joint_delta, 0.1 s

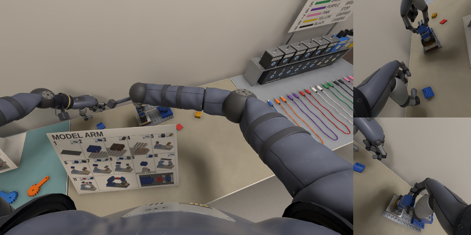R joints 67 -7 -92 70 35 -63 63, 536 191 129, 0 0 -100, 90 43 0, 26, tips 14 25 124, 23 65 125, 6 66 125, -10 42 56, -22 41 51. L joints 65 72 -95 84 119 -33 -55, 509 404 94, 0 0 -100, -71 70 0, 22, tips 16 -21 106, 17 -73 108, 6 -44 74, -10 -40 66, -21 -39 60. Torso joints 833. Base. Head 2 57. Camera 120 3 691, 54 2 -84, 3 -100 0

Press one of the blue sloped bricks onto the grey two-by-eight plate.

R499499500496500503498485t502524492i498487496m500491497r500500500l500500500 L500500500500500500500499t501500501i500500500m500500500r500500500l500500500
